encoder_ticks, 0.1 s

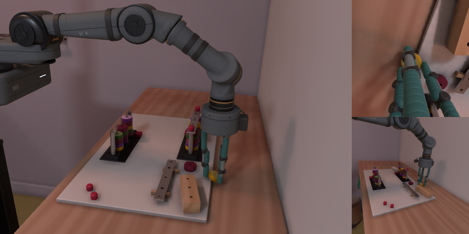R joints -8 10 76 48 -17 66 10, 719 8 30, 1 1 -100, -51 -86 -1, 38. Torso joints 891. Base. Camera 722 -754 504, -15 91 -38, 98 17 3
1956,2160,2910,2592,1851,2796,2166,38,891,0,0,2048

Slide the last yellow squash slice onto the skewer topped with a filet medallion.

1939,2178,2836,2685,1858,2773,2144,35,892,0,0,2048
